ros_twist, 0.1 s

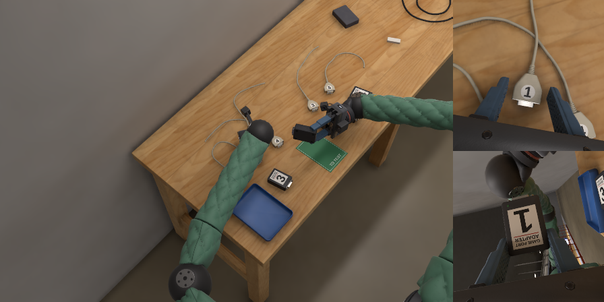R 641 -538 161, 18 97 14, -7 16 -99, 49. L 844 -471 28, 43 -30 -85, -57 -82 0, 53. Camera 199 222 1483, 39 -34 -85, -73 -67 -7

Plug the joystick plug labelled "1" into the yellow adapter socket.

right_twist: {linear: {x: 0.000, y: 0.000, z: 0.000}, angular: {x: 0.00, y: 0.00, z: 0.00}}
right_gripper: {position: 0.039}
left_twist: {linear: {x: 0.017, y: -0.011, z: -0.028}, angular: {x: 0.00, y: 0.00, z: 0.00}}
left_gripper: {position: 0.053}
